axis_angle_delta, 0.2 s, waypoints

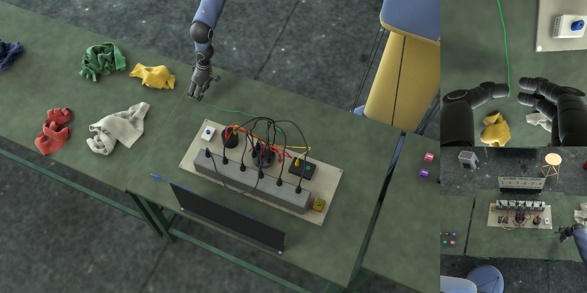R 608 -794 940, 20 -10 -98, 98 -2 20, 15, tips 0 -19 159, 15 18 160, -15 18 160. Base. Camera 1499 12 2623, -36 -31 -88, -50 86 -9

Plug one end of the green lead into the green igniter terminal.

position: 0.3 -2.8 -3.3; rotation: -0.26 0.78 0.57 10.0; gripper: 1.5; thumb: 0.0 -0.1 0.0; index: 0.0 0.0 0.0; middle: 0.0 0.0 0.0
base: 0.0 0.0 0.0
